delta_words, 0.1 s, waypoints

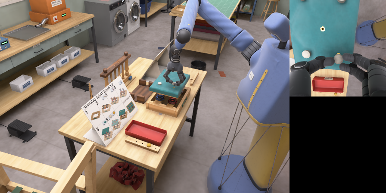R 204 902 1408, 0 100 1, 90 0 -44, 15, tips 0 -20 159, 15 21 160, -15 15 160. Base. Camera 1992, 0 58 81, 100 0 0

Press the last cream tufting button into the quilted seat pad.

R left 1 down 14 near 2 tipaway 0 close 15t500505497i500494497m500497499 B500500500
